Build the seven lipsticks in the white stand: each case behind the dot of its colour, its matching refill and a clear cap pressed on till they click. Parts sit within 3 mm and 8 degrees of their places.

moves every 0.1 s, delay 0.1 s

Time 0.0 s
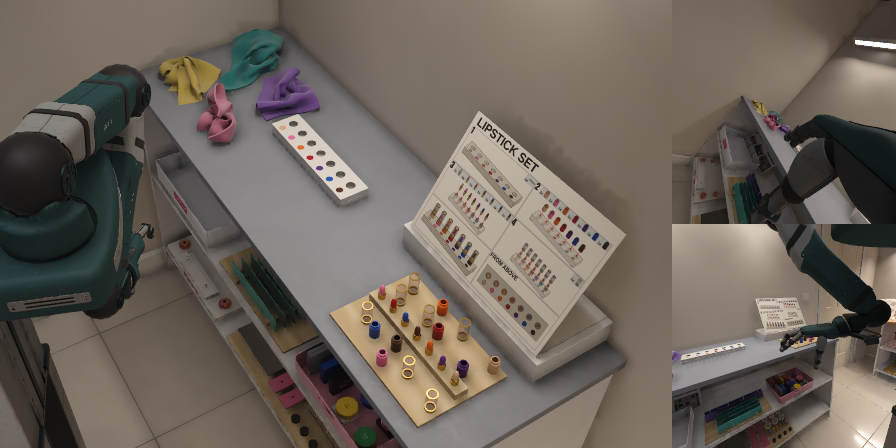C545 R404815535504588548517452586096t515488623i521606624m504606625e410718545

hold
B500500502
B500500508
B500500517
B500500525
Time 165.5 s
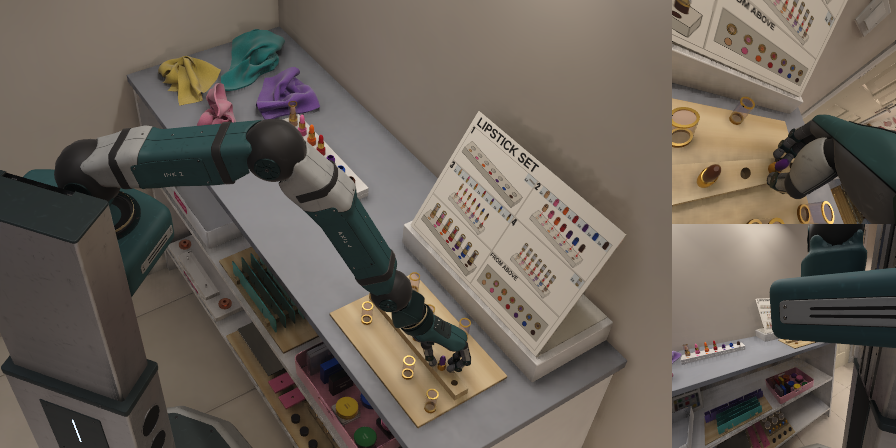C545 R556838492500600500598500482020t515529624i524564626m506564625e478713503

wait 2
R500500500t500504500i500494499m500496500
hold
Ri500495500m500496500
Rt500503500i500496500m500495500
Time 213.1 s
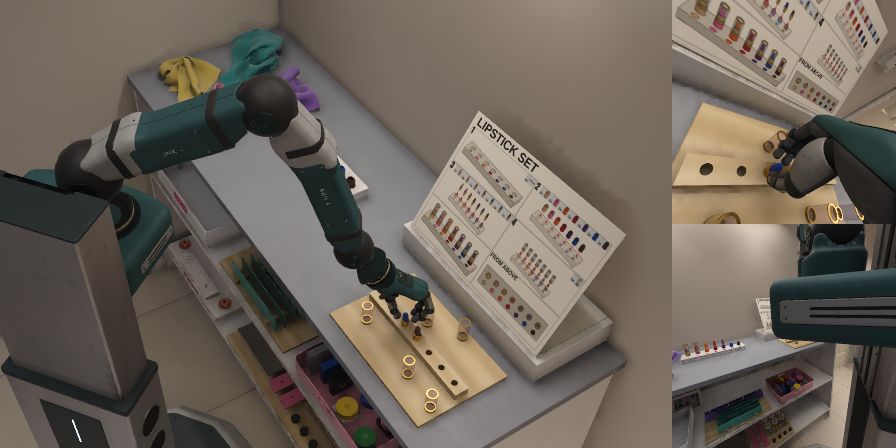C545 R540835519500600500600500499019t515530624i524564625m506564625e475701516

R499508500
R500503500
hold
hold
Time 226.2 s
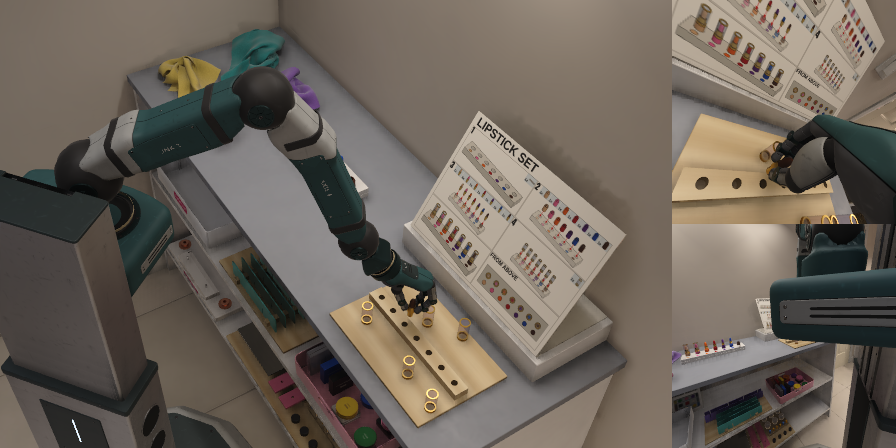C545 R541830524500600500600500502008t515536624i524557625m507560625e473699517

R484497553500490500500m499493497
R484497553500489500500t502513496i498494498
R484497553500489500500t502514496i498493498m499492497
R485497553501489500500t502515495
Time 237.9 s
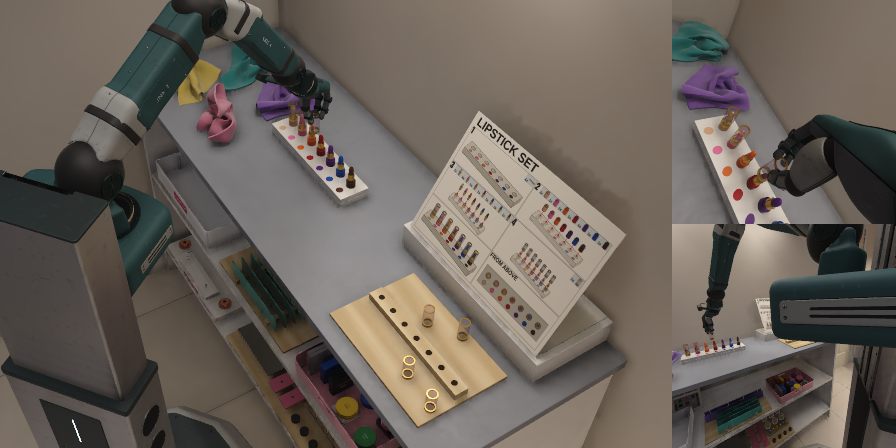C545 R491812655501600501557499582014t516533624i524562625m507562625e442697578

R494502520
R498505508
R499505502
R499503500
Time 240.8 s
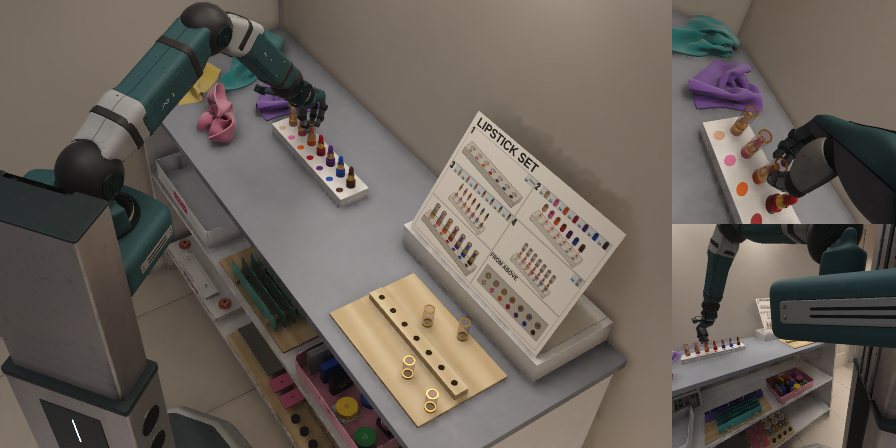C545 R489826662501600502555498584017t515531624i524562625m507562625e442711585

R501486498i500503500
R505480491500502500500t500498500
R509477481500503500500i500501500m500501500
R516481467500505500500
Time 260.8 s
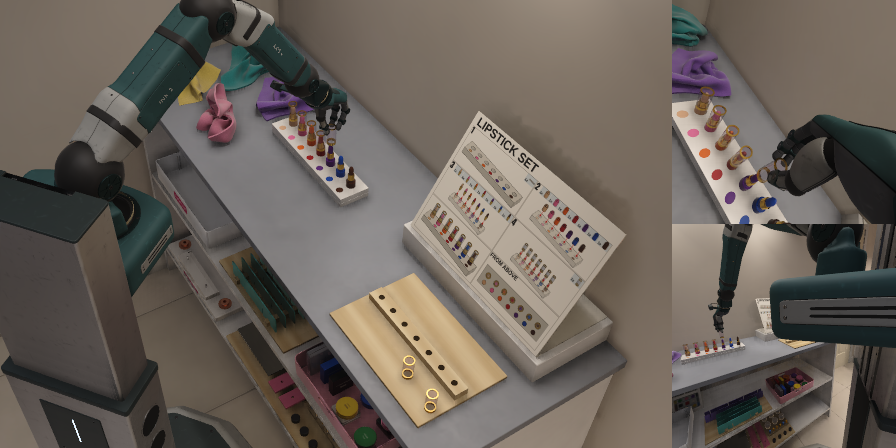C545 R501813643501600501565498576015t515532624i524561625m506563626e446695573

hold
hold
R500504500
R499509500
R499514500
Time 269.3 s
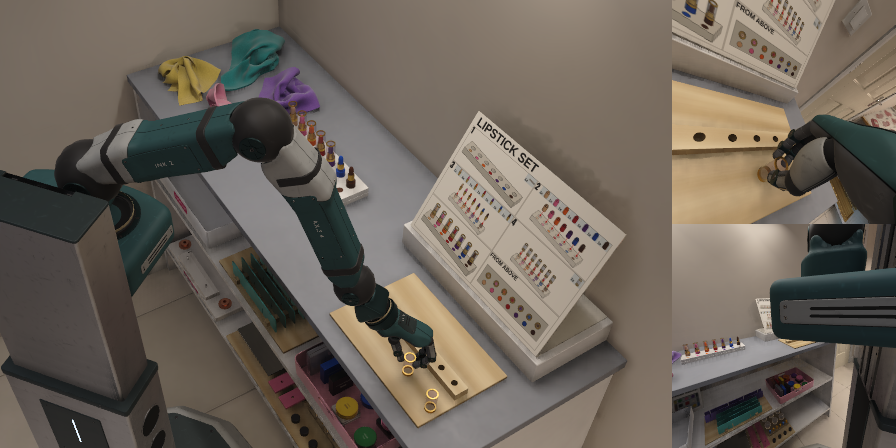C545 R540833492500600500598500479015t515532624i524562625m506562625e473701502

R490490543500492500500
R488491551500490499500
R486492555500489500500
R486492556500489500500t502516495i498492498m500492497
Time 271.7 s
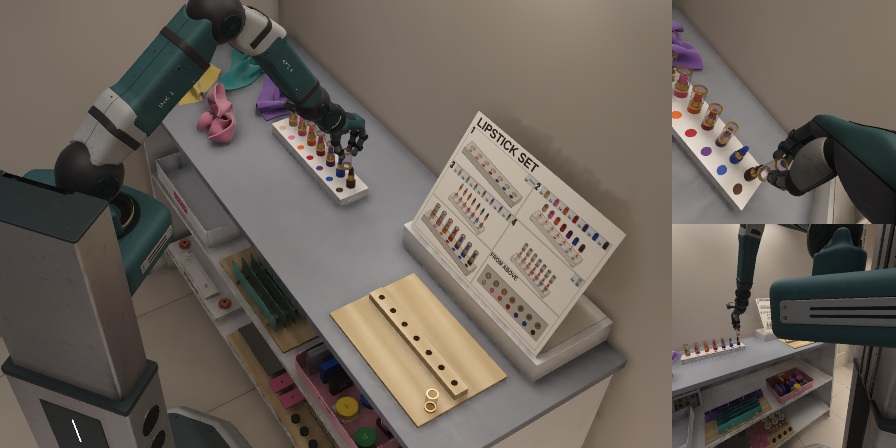C545 R510813623501600501574499567014t515532624i523561625m506561625e450691565

R494502521501497500500
R497506509
R499506502
hold
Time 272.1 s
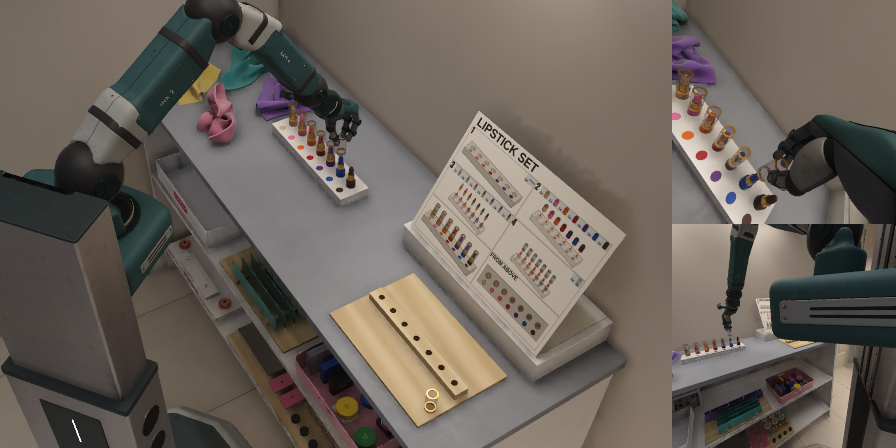C545 R507813633501600501571499571014t515532624i523561625m506561625e449694569

hold
R499500500
hold
hold
R500504499
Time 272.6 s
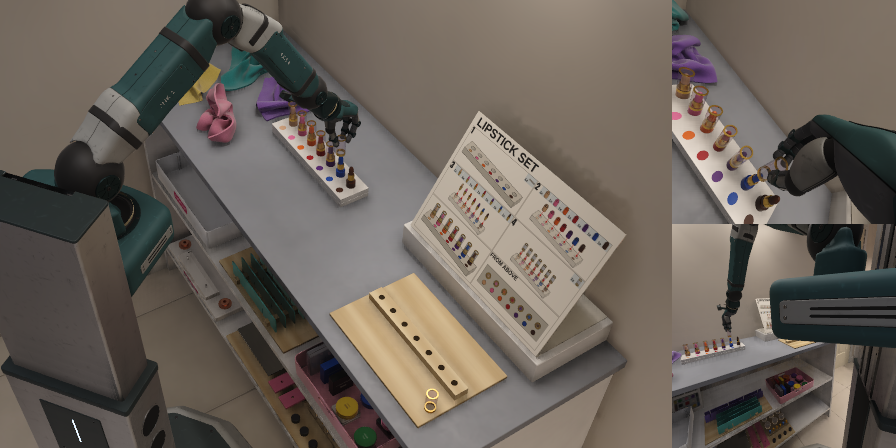C545 R507814633501600501571498571014t515532624i523561625m506561625e449694569

R500509499
R500513499
R500515499
R500515499
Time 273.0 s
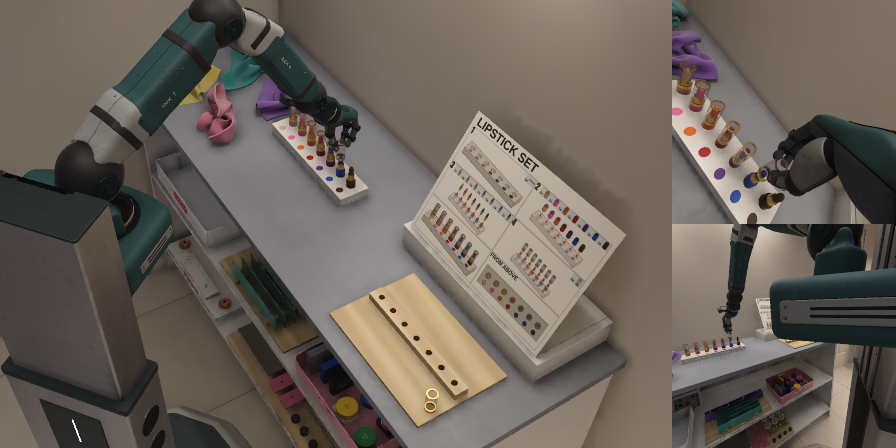C545 R507818633501600501571499571014t515532624i523561625m506561625e450696570

R500513500
R501511500
R501510500
R500510500
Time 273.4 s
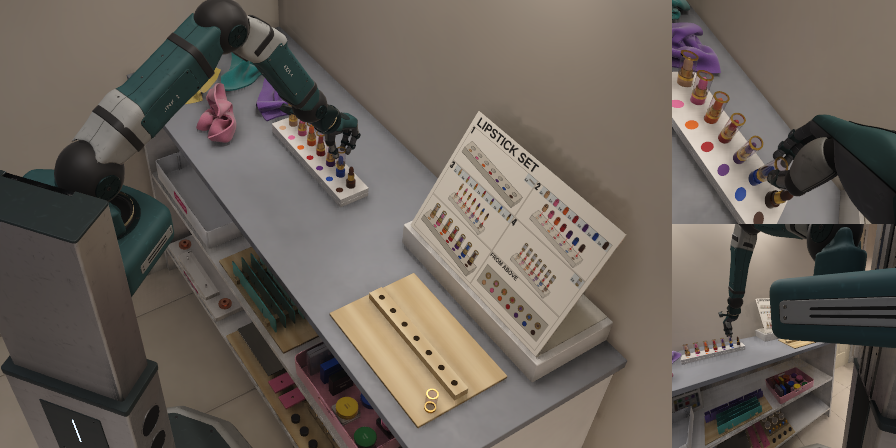C545 R507823633501600501571498571014t515532624i523561625m506561625e452700572

R499509500
R500508500
R500508500
R500507499
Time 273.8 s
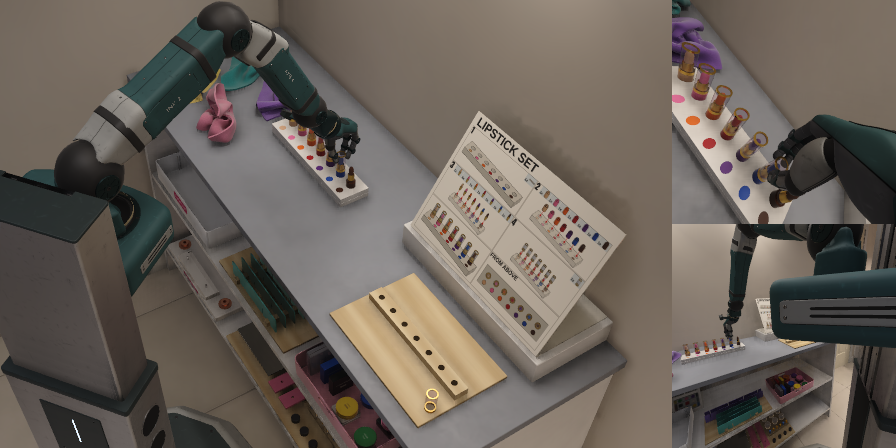C545 R507826633501600502571498571014t515532624i523561625m506561625e453703572

R500508499
hold
R499507499
hold
hold
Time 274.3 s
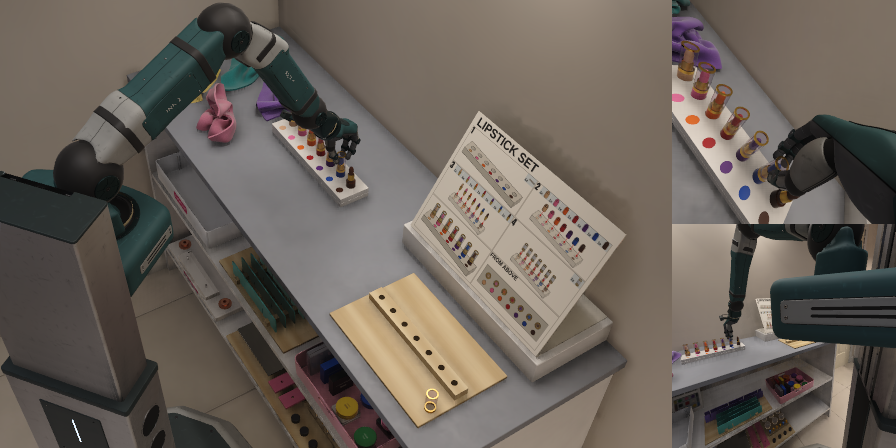C545 R507827633501600502571498571014t516532624i523561625m506561625e453704573

R499504499t501510497i500495499m500495498
R499501499t500501500i500499500m500499500
R500499500t500498500i500502500m500502500
R500498500t500496500i499504500m500504500
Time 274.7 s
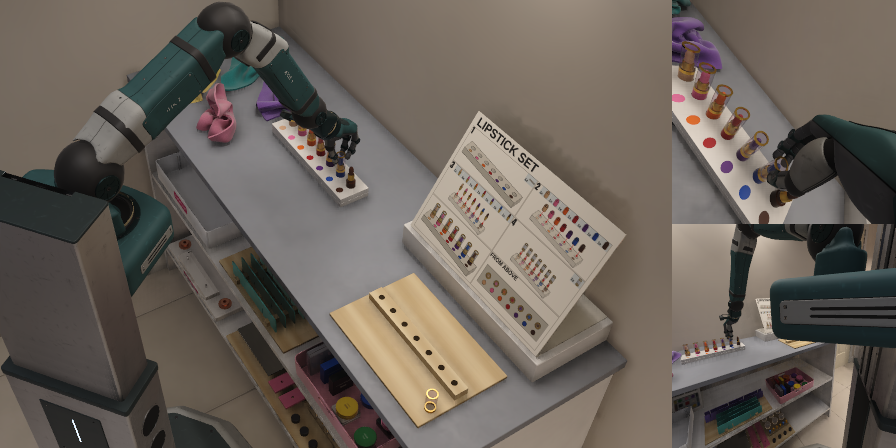C545 R507826633501600502571498571016t516531624i524562625m506562625e453703573

R500493500m500504500
R500486498i500503500
R503479489500501500500i500501500m500502500
R506477479500503500500t500499500i500501500
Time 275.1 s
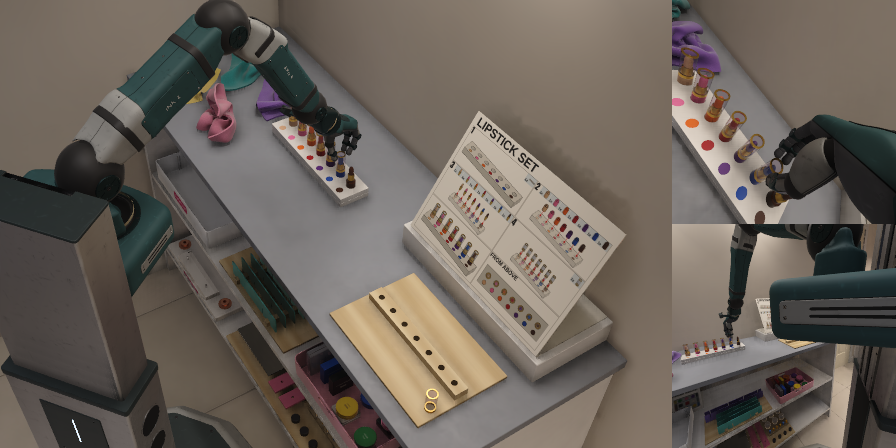C545 R507823632501600501571498571023t516528624i523566625m506566625e452701572

R510481464500506500500
R513488453500508501500
R516494447500510501500
R516499445499510500500
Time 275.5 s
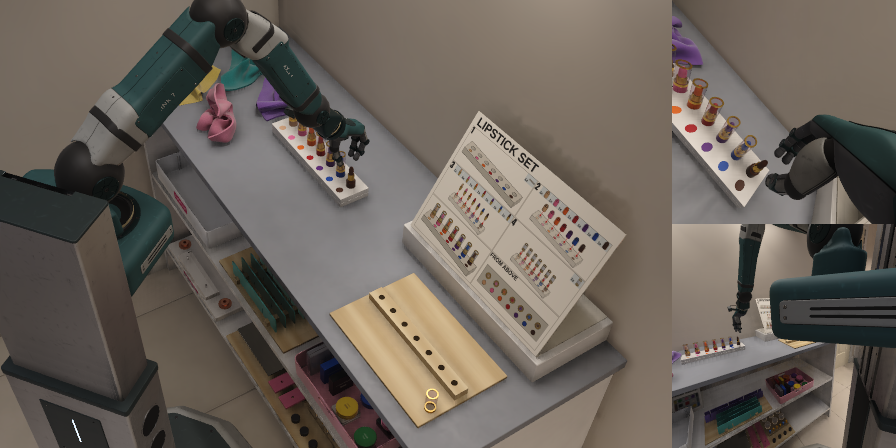C545 R510816619501600501576498565025t515527624i523567625m506567625e452692564

R516503444499510500500
R517504444499510500500
R517505444499511500500
R517505444500511500500
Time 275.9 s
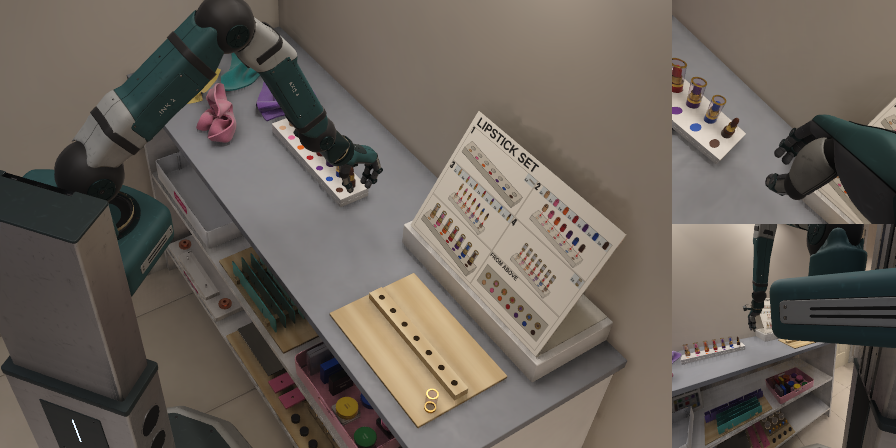C545 R517817594501600501586499552025t515527624i523567625m506567625e456688554

R516504444500512500500
R517504443500512500500
R516504443499512500500
R516505443499511500500
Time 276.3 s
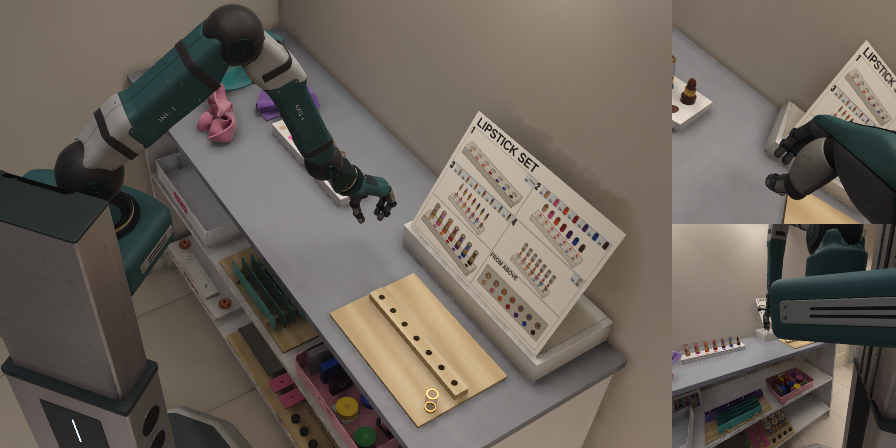C545 R523818571501600501593498536025t515527624i523567625m506567625e461687544

R516505444499512500500
R516504444499512501500
R516504443499512500500
R516504443500512500500
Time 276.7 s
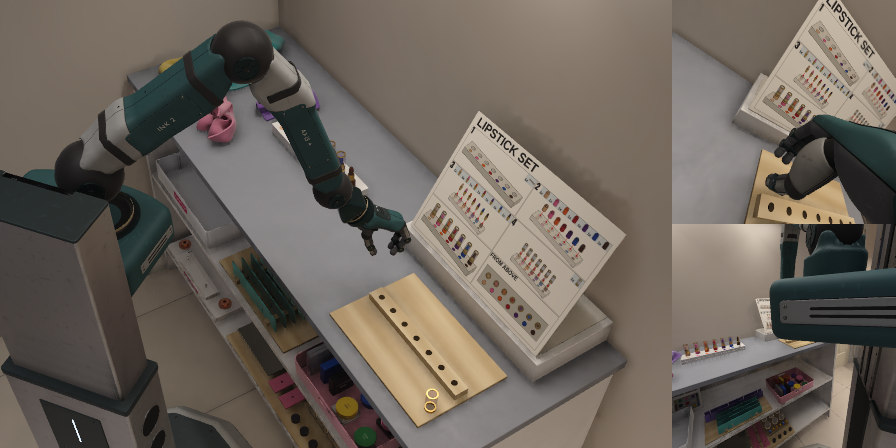C545 R530820549500600500598500520025t515527624i523567625m506567625e465688533

R516505443500512500500
R516505443499511500500
R516504443499511500500
R515504443500511500500
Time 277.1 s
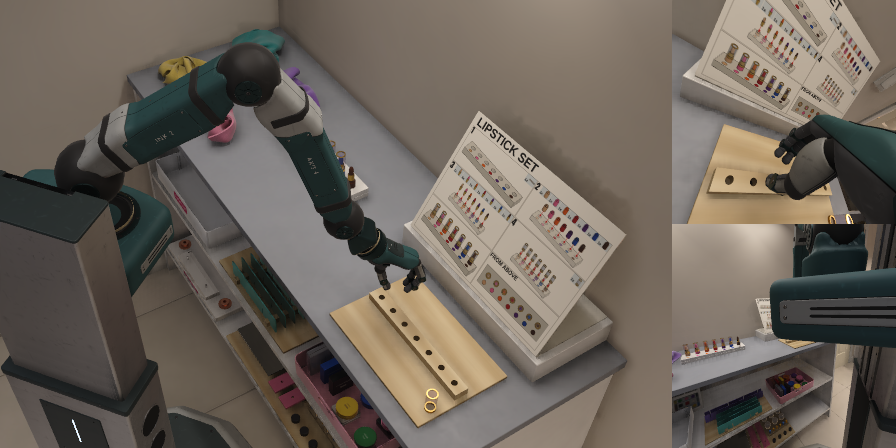C545 R536822526500600500600500503025t515527624i523567625m506567625e468690521

R515504443500511500500
R515504443500511500500
R515504443500510500500
R514504444499510500500
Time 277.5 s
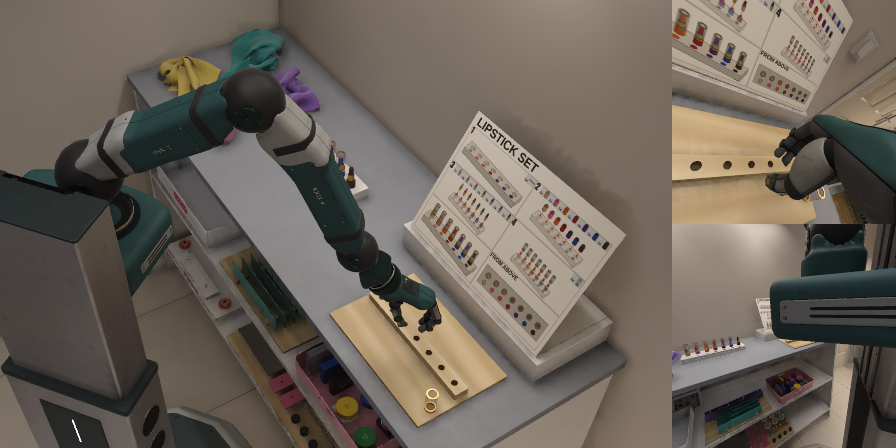C545 R542824503500600500599500486025t515527624i523567625m506567625e470694509

R515504444499510500500
R515504445500509499500
R512504453500508500500
R509504463499506500500
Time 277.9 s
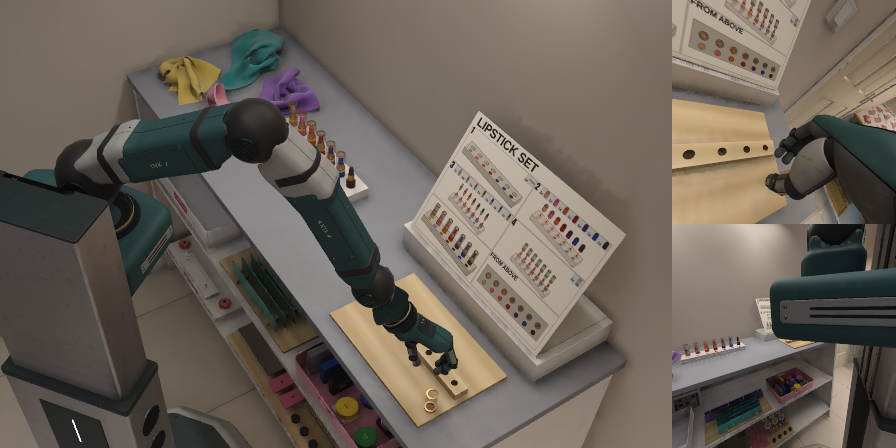C545 R548826480500600500596500473025t515527624i523567625m506567625e471700498

R505505477
R502506489
R501504496
R500502498500501499500
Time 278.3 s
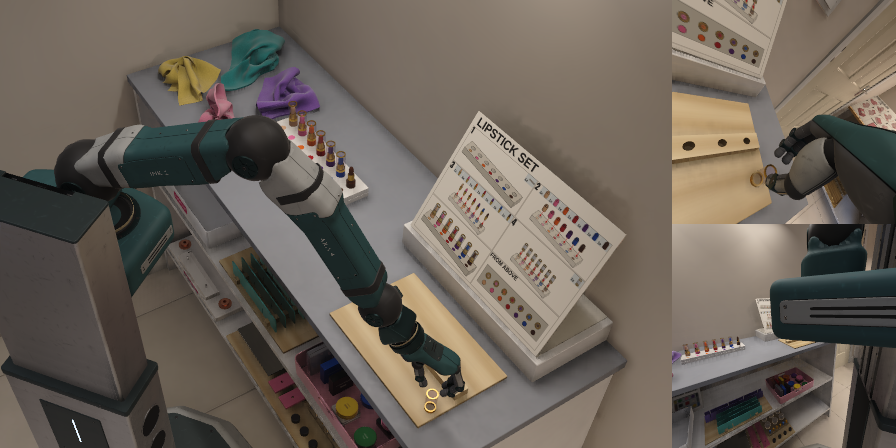C545 R550828472500600500595500470025t515527624i523567625m506567625e472704493

hold
R499501500500500500500
hold
hold
R499505500
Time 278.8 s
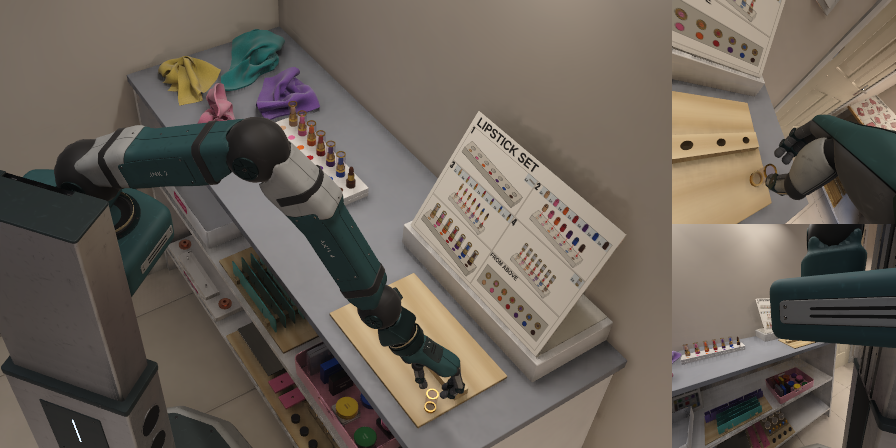C545 R550829472500600500595500469025t515527624i523567625m506567625e472705493

R498511500
R499514500
R500513500
R500509500
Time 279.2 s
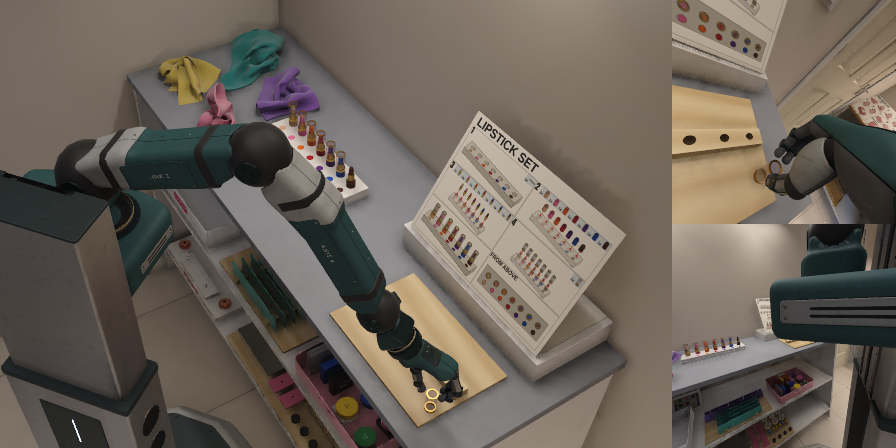C545 R549832472500600500595500469025t515527624i523567625m506567625e473707493

R500506500
hold
hold
hold
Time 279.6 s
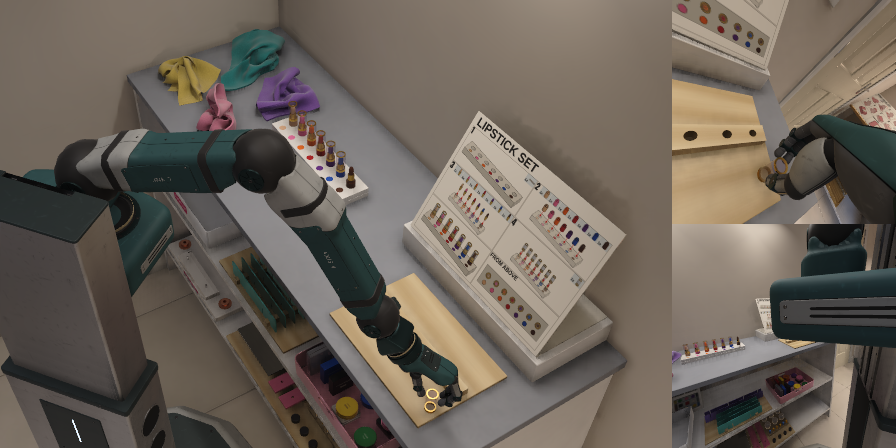C545 R550835472500600500595500469025t515527624i523567625m506567625e474710492

Rt500505500i501496500m500495500
hold
Rt500505500i500496500m500495500
Rt500499500i500495500m500501500
Rm500501500
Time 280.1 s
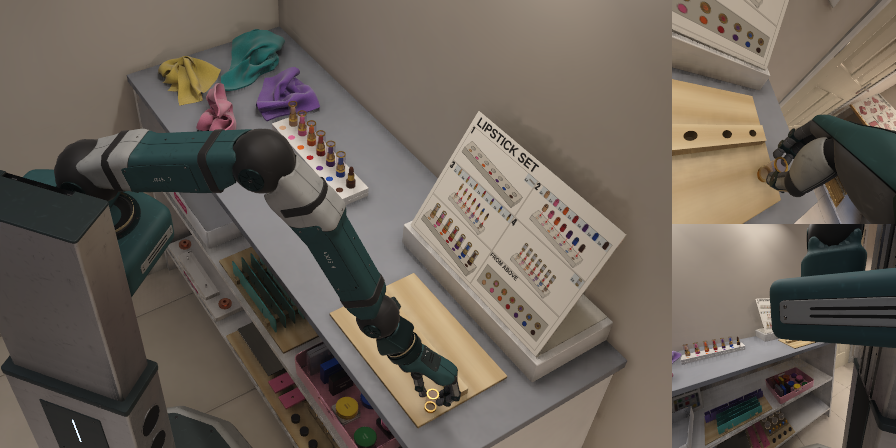C545 R550835472500600500595500469018t516530625i524563625m506563625e474710492

Rt500506499i499499500m500497499
Rt501514497i499498499m500493498
Rt501512497m500495498
R500497501t501512497i499495498m500494498
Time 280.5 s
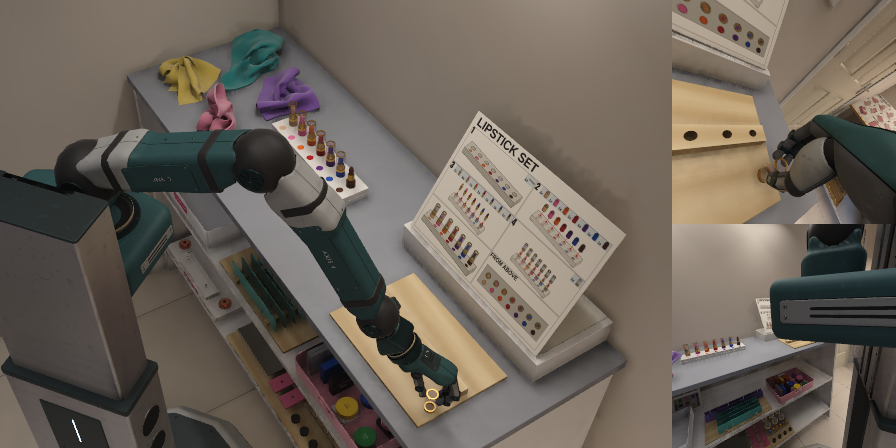C545 R550835472500600500595500469017t515531625i524562626m507563625e474710492

R499492503t501513496i499494498m499493497
R497488512500498500500t501514496m499492497
R494487523500496500500
R491490536500494500500
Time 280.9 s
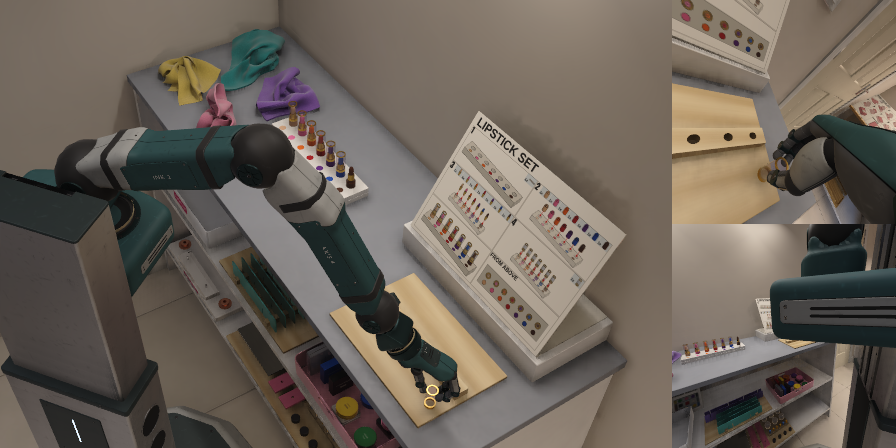C545 R549832474500600500595500470015t516532624i524561625m506563625e473707494

R489491547500492500500
R487492553500491500500
R486493555500490500500t501514495i499494498m500492497
R486493556500490500500t501517494i499493497m500491496
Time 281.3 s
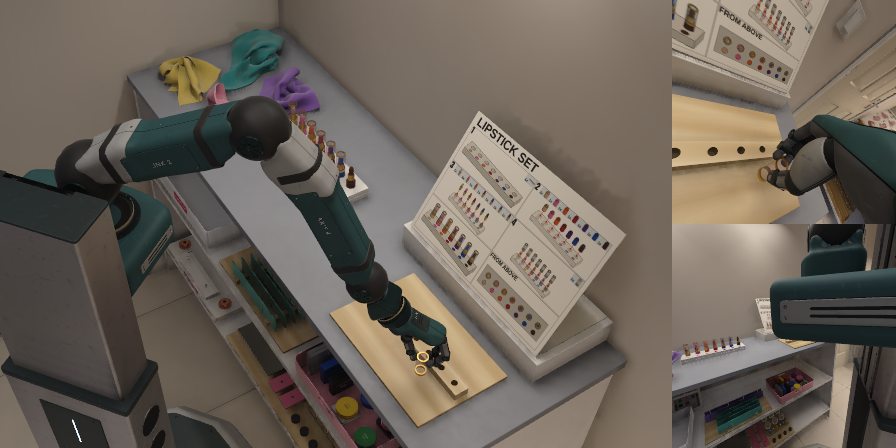C545 R545828491501600500598499480015t516532624i524561625m506563625e472700502

R487493556501490500500t501518493i499492497m500490496
R487493556501490500500t501519493
R486493557500489501500m499489495
R486493557500488500500
